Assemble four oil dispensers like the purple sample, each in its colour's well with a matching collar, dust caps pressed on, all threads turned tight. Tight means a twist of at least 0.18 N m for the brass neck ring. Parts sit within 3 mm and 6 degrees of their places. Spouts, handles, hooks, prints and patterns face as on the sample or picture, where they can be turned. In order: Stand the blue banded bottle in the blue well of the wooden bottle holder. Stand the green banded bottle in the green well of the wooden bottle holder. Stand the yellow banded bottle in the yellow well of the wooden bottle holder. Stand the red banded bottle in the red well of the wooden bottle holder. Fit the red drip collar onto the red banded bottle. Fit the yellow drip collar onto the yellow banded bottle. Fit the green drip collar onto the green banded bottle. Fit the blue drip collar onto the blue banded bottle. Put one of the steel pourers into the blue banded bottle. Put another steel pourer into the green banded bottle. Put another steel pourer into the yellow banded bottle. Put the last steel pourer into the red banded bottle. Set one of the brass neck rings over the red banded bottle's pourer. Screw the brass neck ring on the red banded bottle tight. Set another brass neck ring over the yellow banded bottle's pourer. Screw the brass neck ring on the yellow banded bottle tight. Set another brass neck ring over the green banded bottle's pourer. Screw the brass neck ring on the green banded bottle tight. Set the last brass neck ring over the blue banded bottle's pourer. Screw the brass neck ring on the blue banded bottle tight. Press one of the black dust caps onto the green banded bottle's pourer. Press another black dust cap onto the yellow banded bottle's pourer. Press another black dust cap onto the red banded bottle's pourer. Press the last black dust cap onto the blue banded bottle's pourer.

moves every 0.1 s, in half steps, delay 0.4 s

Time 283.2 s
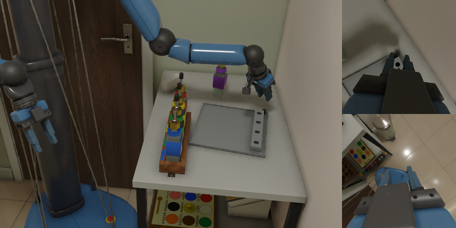C533 R410672466534590474440500420045e324625527 L596681562537587532565500424028e494623556

hold
hold
L500520500
L502538499
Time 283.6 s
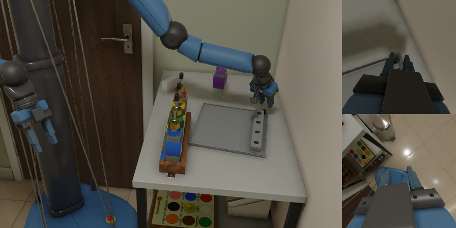C533 R410672466534591474440500420045e324625527 L599689564533588536574500432028e503616555

L502534499
L501522497
L497510499
hold
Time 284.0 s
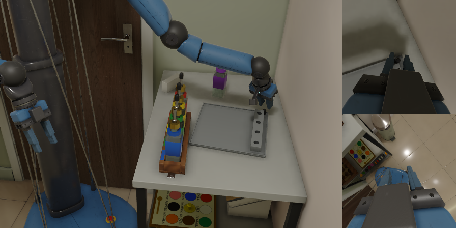C533 R410672466534590474440500420045e324625526 L598692564533587536574500432028e504615555

hold
L500500500499500498478
hold
hold
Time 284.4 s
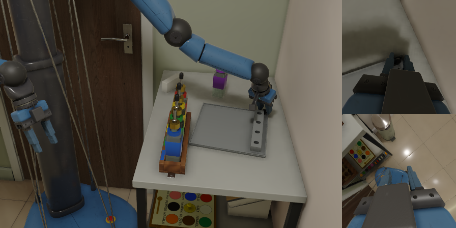C533 R410672466534591474440500420045e324625527 L599696564533587536574500432028e507613554

hold
hold
hold
hold
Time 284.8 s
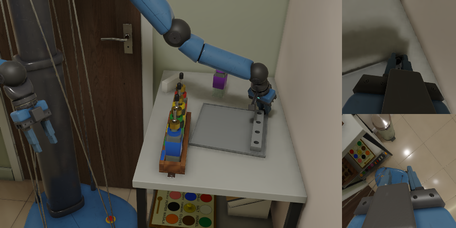C533 R410672466534591474440500420045e324625526 L599696564533587536574499432015e506613554

hold
L501470502500502500500
L499442498500504500500
L490430490501512502500
L477426478501522502500
L460426465500526500500
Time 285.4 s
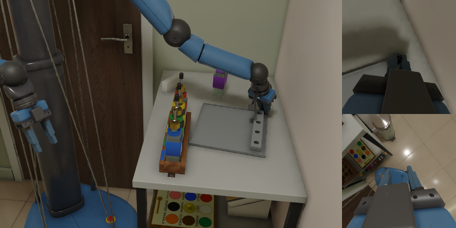C533 R410672466534591474440500420045e324625526 L599696564533587536573500432014e506613554

L446432452500528500500
L436440441500530500500
L432446437501532502500
L425454434501532502500
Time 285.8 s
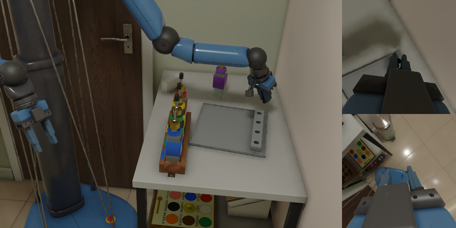C533 R410672466534591474440500420045e324625526 L595680560537587531565500424014e497621555

L424460432500530500500
L424462432500530500500
L423466430501532502500
L421470429501532502500
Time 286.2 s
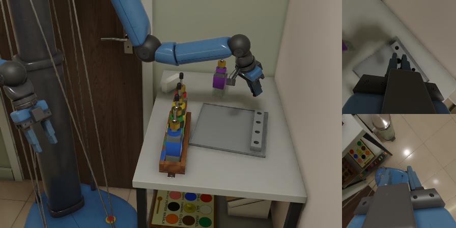C533 R410672466534591474440500420045e324625526 L581666547544587522545500411014e481629555

L421470429498532501500
L420472427498532501500
L420474427501532502500
L420474427501532502500
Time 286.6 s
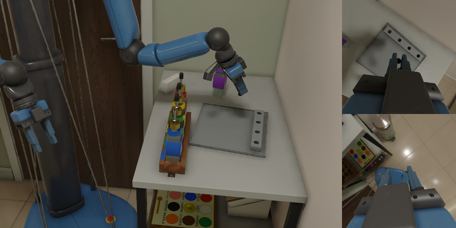C533 R410672466534591474440500420045e324625526 L564658532548587511523500403014e468633555

L419474426498532501500
L419476426498532501500
L420476427500532500500
L418476428501532502500
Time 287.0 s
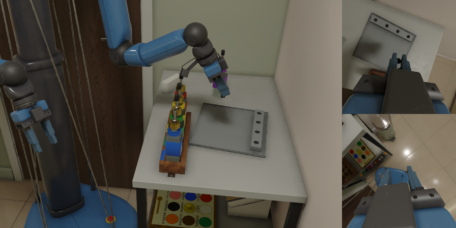C533 R410672466534591474440500420045e324625526 L546651517549587500499500400014e459635557

L417476427501532502500
L420478427498530501500
L423482433498528501500
L438490445501522502500
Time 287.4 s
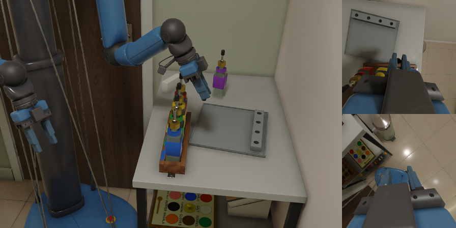C533 R410672466534591474440500420045e324625526 L528646501548587488475500403014e453635558

L457498462501514502500
L478502480498508501500
hold
hold
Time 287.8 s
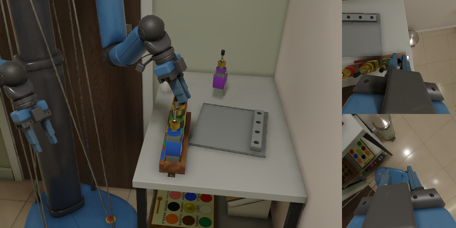C533 R410672466534591474440500420045e324625526 L511641486544587478455500411014e452635556

hold
L498506501
L498512501
L500514500
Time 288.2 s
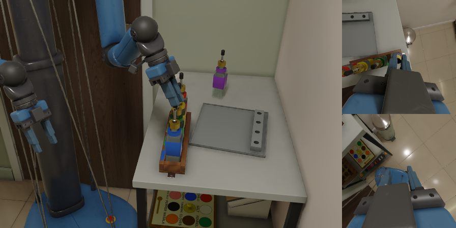C533 R410672466534591474440500420045e324625526 L507641482542587476451500413014e452635555

L500512500
L500510500
L500508500
hold
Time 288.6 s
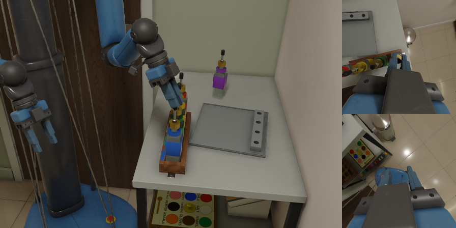C533 R410672466534591474440500420045e324625527 L507643482542587476451500413014e452635556

L500502500
hold
hold
L498506501
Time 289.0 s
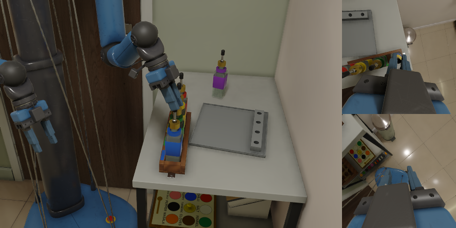C533 R410672466534591474440500420045e324625527 L507645482542587476451500413014e451635557

L500512500
L503516501
L503516501
L502520499
L505526497
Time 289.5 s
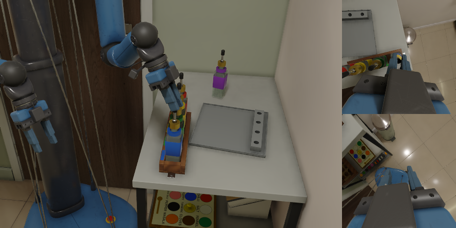C533 R410672466534591474440500420045e324625526 L507646482542587476451500413014e451635558

L505528497504500503500
L505528497
hold
L506524499
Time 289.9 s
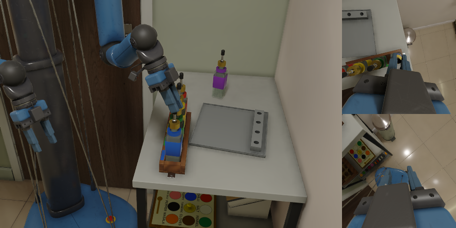C533 R409672466534590474440500420045e324625526 L507647482543587475451499413014e450635559

L504514500
L500504500
L500496500
L500488500
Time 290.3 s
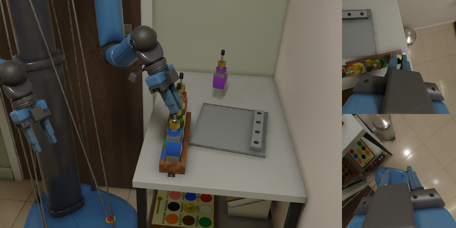C533 R409672466534590474440500420045e324625527 L507648482543587475451500413014e450635559

L498486501
hold
hold
hold
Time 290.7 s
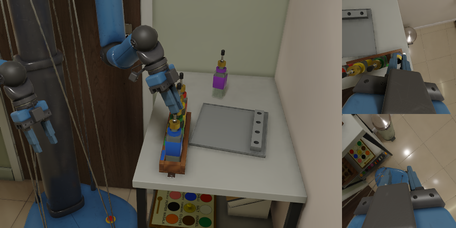C533 R410672466534591475440500420045e324625527 L507648482542587476451500413014e450635558

hold
hold
L501504502
L498508501
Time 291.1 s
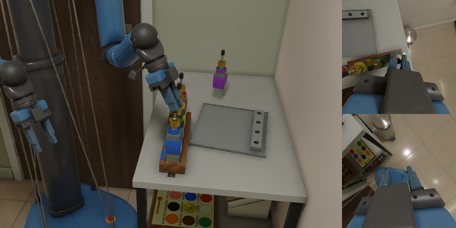C533 R410672466534590474440500420045e324625526 L507646482542587476451500413014e451635558

L498508501
L498504501500500500514
hold
L500502500
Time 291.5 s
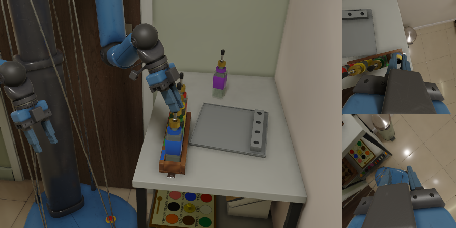C533 R410672466534591474440500420045e324625526 L507647482542587476451500413014e451635558

hold
hold
hold
hold
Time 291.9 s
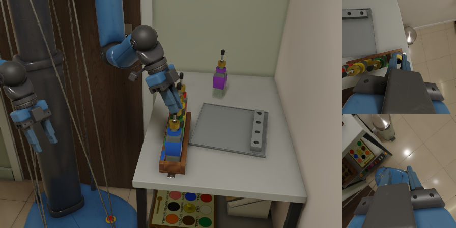C533 R410672466534591474440500420045e324625526 L507648482542587476451500413019e450635559

hold
L488484504499500498500
L472472511497500495500
L443478517494500489500
L418488521492502486540
L411496507491514487540
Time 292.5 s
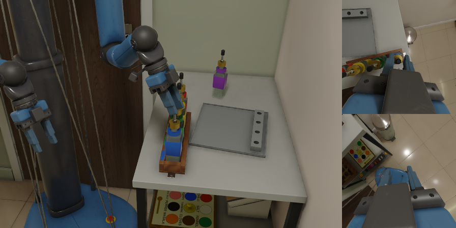C533 R410672466534591474440500420045e324625526 L507648482542587476451500413028e450635559

L414500485492526489540
L425504459492530489540
L436506441492530489538
L452506444493524492500
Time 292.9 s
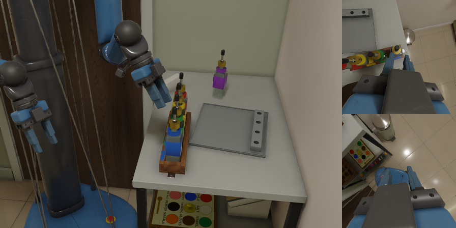C533 R410672466534591475440500420045e324625526 L495644486548583473450500413028e446635568

L466504459495514496500
L482502480497506499500
L493500495
hold
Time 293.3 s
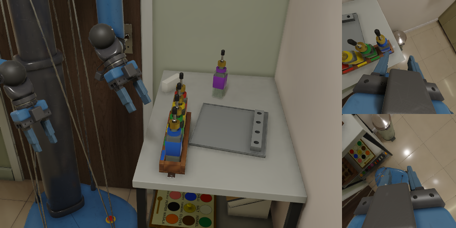C533 R410672466534590474440500420045e324625527 L478644478549576457433501425061e447635575

hold
hold
hold
L502500499
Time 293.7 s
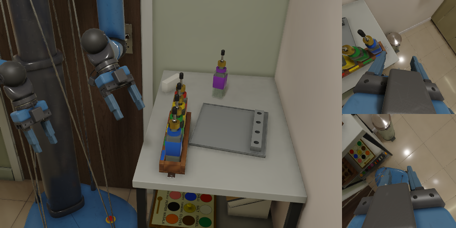C533 R410672466534591474440500420045e324625526 L473645473547574453429500430070e448635573

hold
hold
hold
hold
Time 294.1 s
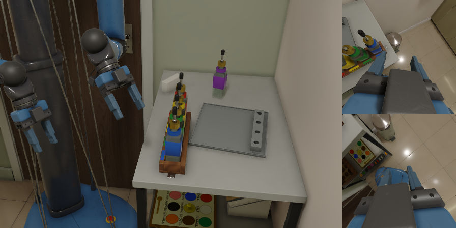C533 R410672466534591474440500420045e324625527 L473645473547574452429500430070e448635573

hold
hold
hold
hold
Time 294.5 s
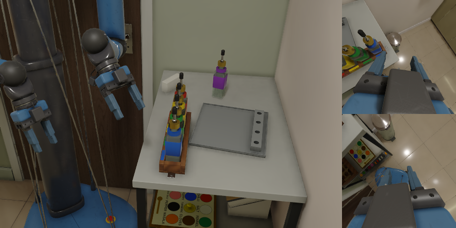C533 R410672466534591474440500420045e324625526 L474645473547574452429500430070e448635573

hold
hold
hold
hold
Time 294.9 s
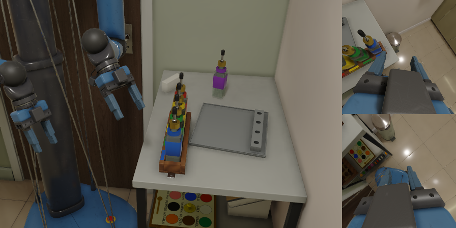C533 R410672466534591474440500420045e324625526 L474645473547574452429500430070e448635573

hold
hold
hold
hold
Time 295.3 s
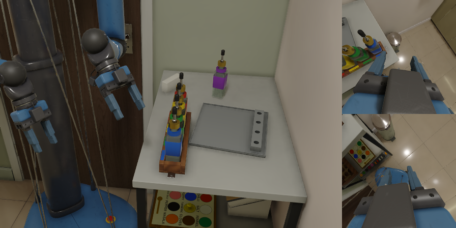C533 R410672466534591474440500420045e324625526 L474645473547574452429500430070e448635573

done
